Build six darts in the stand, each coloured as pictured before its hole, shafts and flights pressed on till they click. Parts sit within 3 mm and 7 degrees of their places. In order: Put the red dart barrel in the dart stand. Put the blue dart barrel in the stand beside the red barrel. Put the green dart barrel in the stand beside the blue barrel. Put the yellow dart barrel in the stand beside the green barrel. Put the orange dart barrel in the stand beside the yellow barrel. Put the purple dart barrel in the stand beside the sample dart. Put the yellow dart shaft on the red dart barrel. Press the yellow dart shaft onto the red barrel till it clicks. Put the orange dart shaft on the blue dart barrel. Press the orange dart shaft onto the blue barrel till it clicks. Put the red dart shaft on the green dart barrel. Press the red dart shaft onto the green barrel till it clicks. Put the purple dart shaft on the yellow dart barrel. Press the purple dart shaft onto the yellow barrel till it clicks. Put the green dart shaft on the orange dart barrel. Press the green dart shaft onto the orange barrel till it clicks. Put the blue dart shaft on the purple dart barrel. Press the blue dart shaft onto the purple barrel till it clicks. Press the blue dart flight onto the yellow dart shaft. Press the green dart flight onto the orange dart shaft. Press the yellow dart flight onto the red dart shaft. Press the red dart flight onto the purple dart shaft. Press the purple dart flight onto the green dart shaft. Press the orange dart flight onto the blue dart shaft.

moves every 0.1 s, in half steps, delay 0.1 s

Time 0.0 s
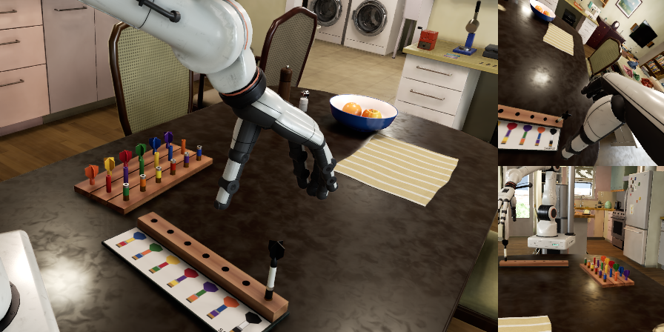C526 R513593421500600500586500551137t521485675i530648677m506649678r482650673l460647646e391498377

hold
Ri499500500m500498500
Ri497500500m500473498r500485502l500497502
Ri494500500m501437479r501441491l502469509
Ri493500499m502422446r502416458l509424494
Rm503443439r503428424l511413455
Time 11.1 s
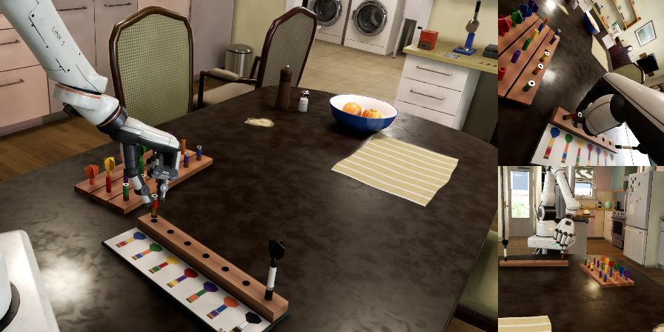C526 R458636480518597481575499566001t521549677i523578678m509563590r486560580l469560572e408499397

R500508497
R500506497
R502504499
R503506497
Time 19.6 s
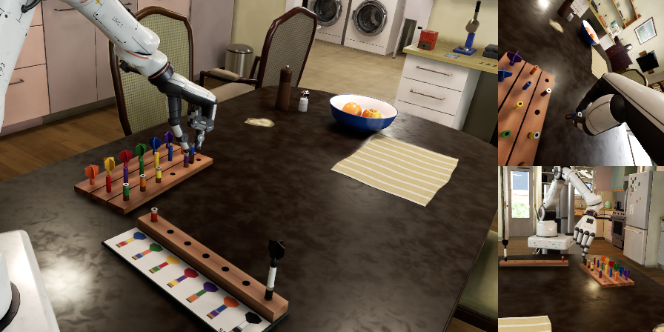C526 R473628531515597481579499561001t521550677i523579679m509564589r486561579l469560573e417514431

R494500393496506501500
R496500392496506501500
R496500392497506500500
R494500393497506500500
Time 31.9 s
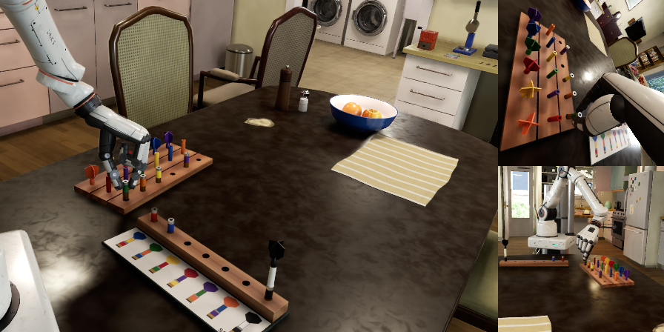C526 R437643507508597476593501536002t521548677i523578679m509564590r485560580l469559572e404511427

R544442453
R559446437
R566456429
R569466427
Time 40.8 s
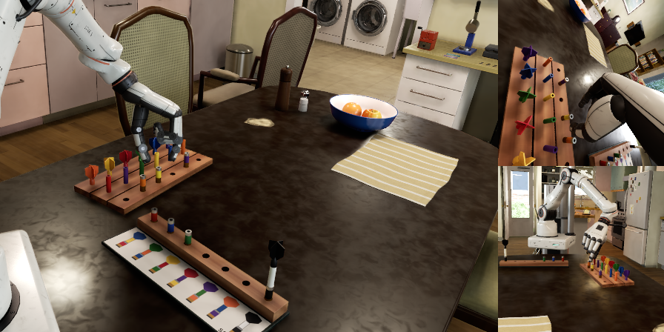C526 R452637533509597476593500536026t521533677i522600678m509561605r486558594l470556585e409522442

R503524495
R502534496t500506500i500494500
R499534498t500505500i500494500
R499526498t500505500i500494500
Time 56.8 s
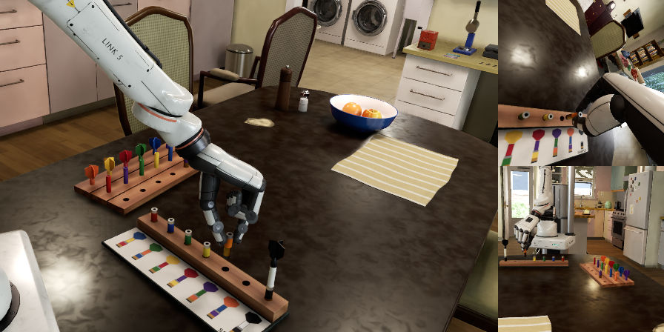C526 R501633444507597476593502535002t521549676i523579678m509564589r486560580l469560573e413498389

hold
hold
hold
hold
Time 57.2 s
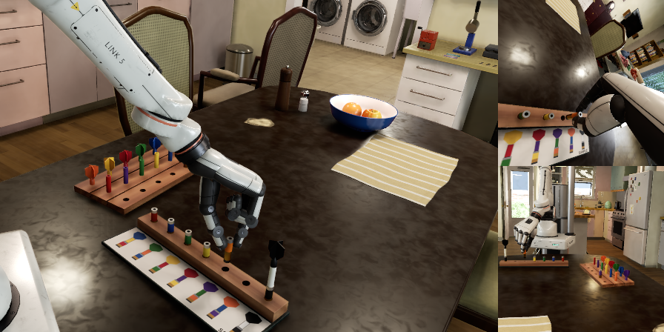C526 R501634443508597476594501535002t521549676i523579678m509564589r486560580l469560573e414498390

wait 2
R499502498
R497506500500498497500
R497510500
R496510498502498496500
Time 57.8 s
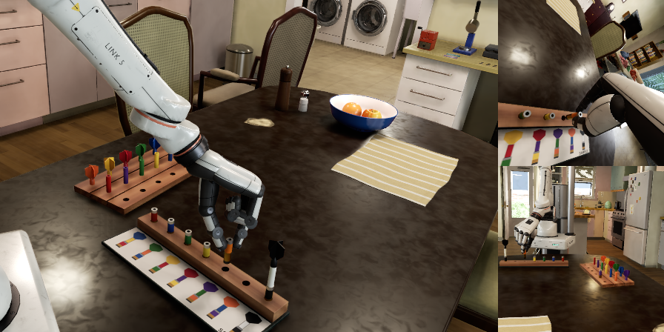C526 R501635443509597476593500536002t521549676i523579678m509564589r486560580l469560573e414498390

R496510498
R497508500500500497500
R499510498
R499508498
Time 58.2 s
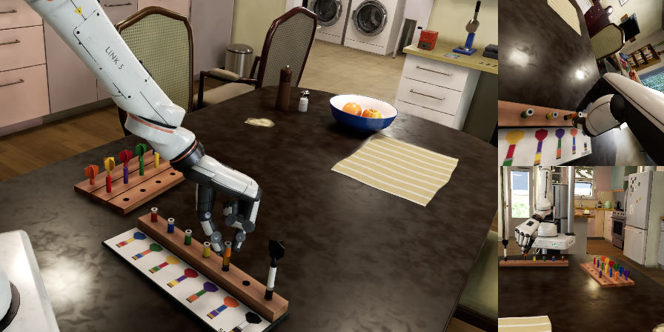C526 R500638444511596476593498537002t521549676i523579678m509564589r486560580l469560573e415499392

R500506497
R502506499
R502508499
R502508499
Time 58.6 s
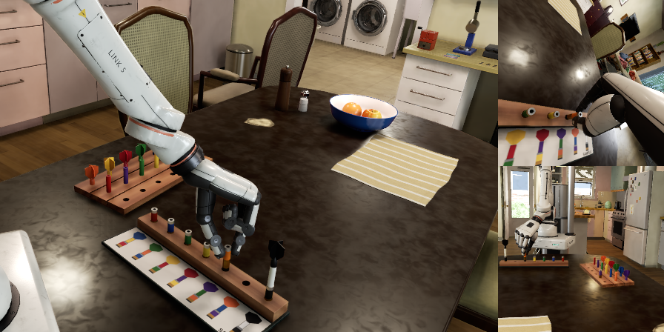C526 R500640443511596476593498537002t521549676i523579678m509564589r486560580l469560573e416499393

R500506497
R499506498
R499508498
R499508498
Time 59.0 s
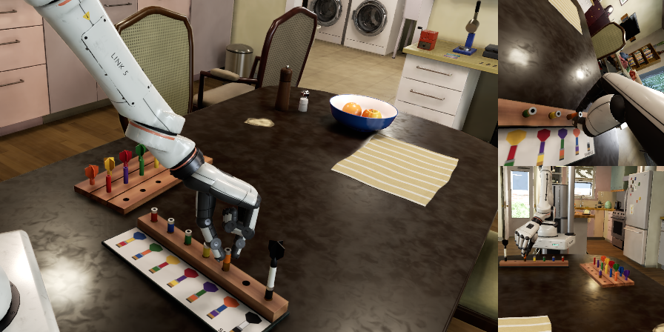C526 R500641443511596476593498537002t521549676i523579678m509564589r486560580l469560573e418499394

R499508498
R500506500
R500508500
R500508500
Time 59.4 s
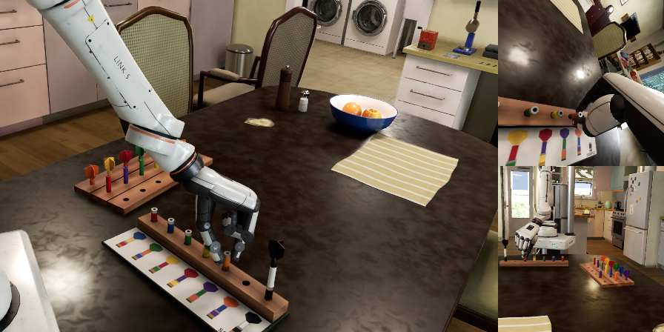C526 R500644444511596476593498537002t521549676i523579678m509564589r486560580l469560573e419500396

R499508498
R499506498
R500506497
hold
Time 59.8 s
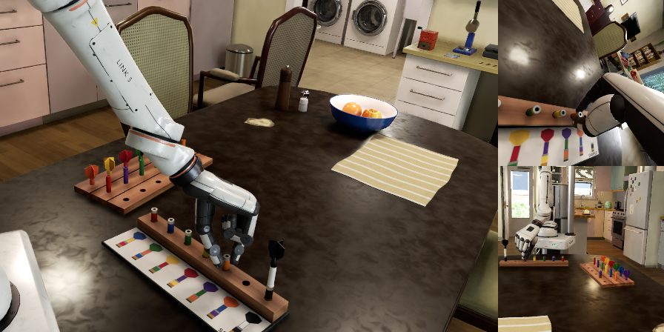C526 R500645444511596476593498537002t521549676i523579678m509564589r486560580l469560573e420500397

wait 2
Rt500505499i501495498r500501499
Rt500502500i500498500
Rt500499500i500501500r500499500
R499498498t500499500i500501500r500499500
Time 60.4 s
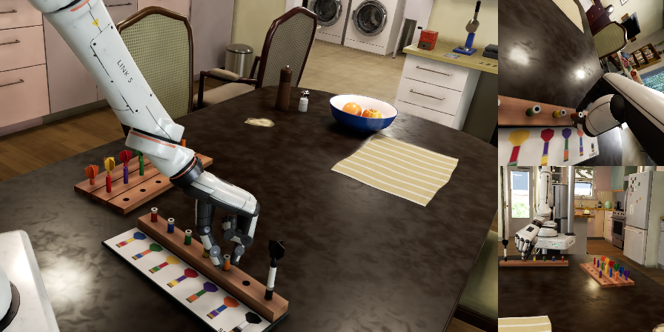C526 R500646443511596476593498537003t521548677i523580679m509564589r486561579l469560572e421500397

Rt500498500i500502500
Rt500498500i499503500
R500494500t501494500i499508500m500499503r500500502l500499502
R500486500t500489500i498513500m500500503r500499502l500500504
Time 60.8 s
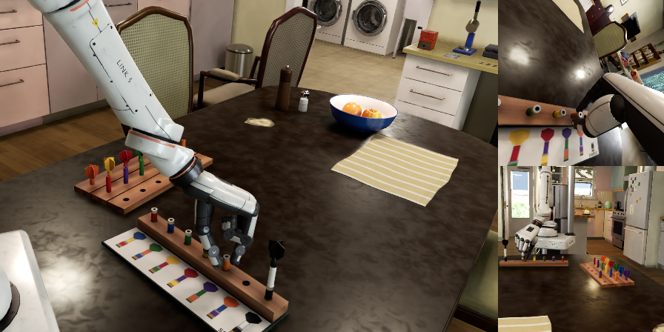C526 R500645443511596476593498537006t521546677i522582678m509564589r486560580l469559572e420500397

R500470500t500487500i499516500m500498510r500498508l501497507
R497456503500498500500t500492500m500499506r500499506l500498504
R490452528500490500500m500496507r500499504l501497507
R482458558501482502500m500498505r500500503l501499505
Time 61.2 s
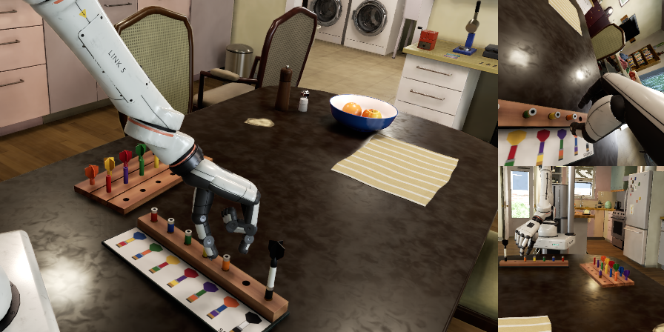C526 R499637446513596477592498540026t521533677i521599678m509561598r486558587l469556579e415499392

R475474581500476503500m500499505r500500503l501498504
R471486592498472501500r500500503l501500502
R470494596500470500500m499501502r500500503
R471496594501470502500m499501502r499500503
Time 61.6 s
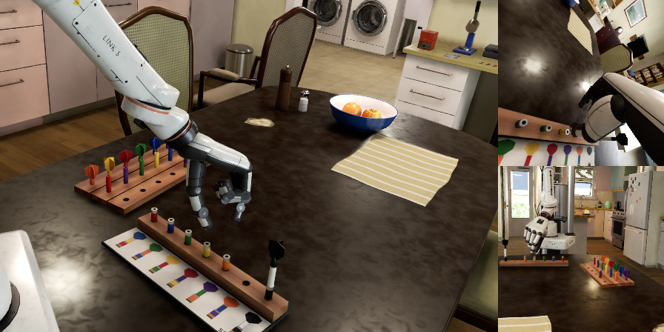C526 R494633466517596479582499557026t521533677i521600678m509560603r486558591l470555584e415499395

R471496594501470502500r499500503l500500501
R471496594501470502500m500501502
R471496594501470502500r500500501
R471496594503470500500
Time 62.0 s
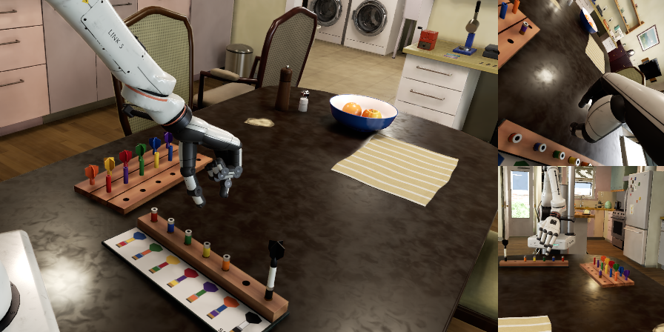C526 R488633484520596481569500572026t521533677i522600678m509561604r486557593l469555585e417501401

R471496594504470502500
R471496594503470503500
R473496593501470502500
R472496596503470500500
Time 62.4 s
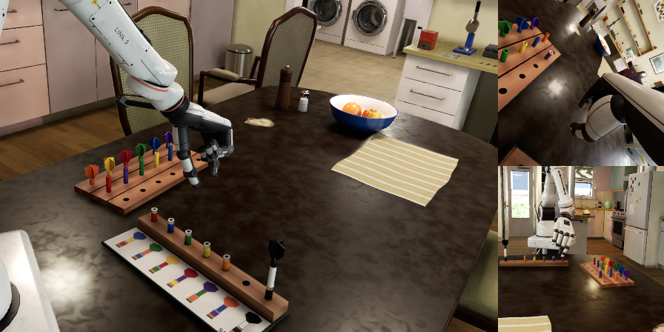C526 R482632506523596486551500586026t521533677i522600678m509561605r486557593l469555585e419504410

R472496596503470500500
R471494594501470502500
R473494593503470503500
R473494593504470502500
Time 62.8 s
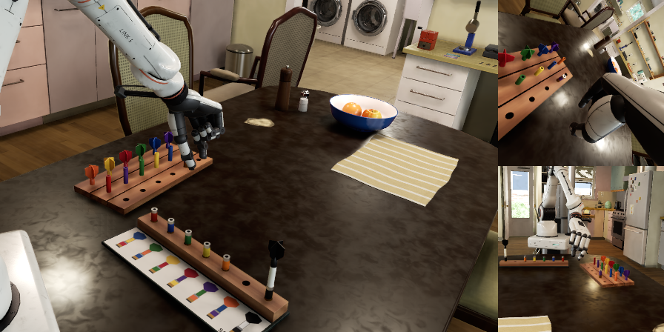C526 R476632527525596491531501595026t521533677i522600678m509561605r486557593l469555585e421509420

R474496592503470500500
R474498592503472500500
R475504583504474502500
R480510568504478502500
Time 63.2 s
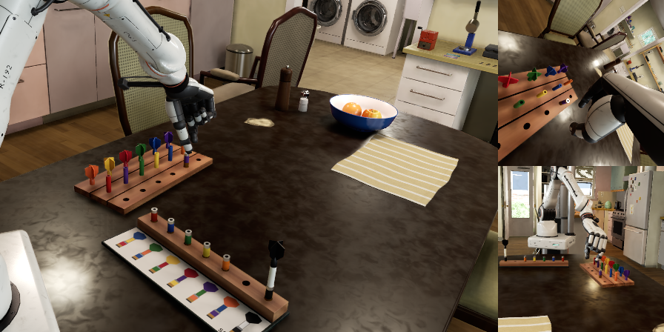C526 R470631549526596496509501600026t521533677i522600678m509561605r486557593l469555585e423516431

R487518549504484502500
R489522530503490500500
R495520512503494500500
R498512501
